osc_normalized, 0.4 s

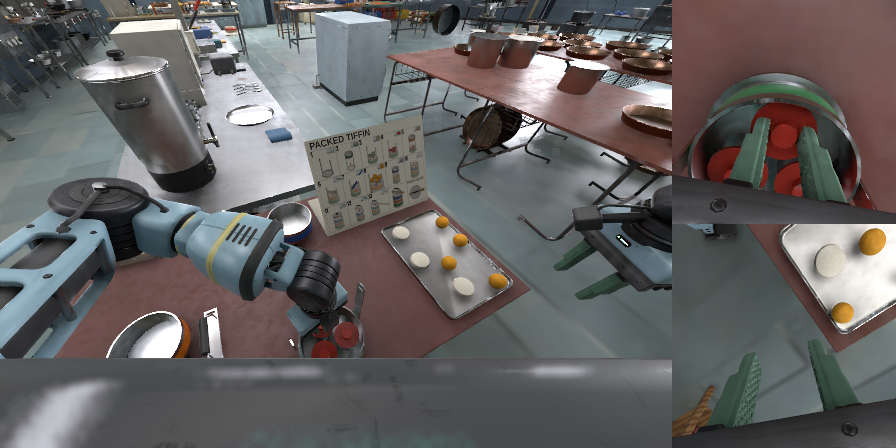R 310 -400 246, 0 0 -100, 100 4 0, 42. L 298 33 59, 0 0 -100, 64 -77 0, 26. Base. Head 0 49. Camera 131 0 588, 66 0 -75, 0 -100 0

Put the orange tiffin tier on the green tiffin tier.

[0.000, 0.000, 0.000, 0.000, 0.000, 0.000, 0.24, 0.000, 0.000, 0.029, 0.000, 0.000, 0.000, 0.34, 0.000, 0.000, 0.000, 0.000, 0.000]
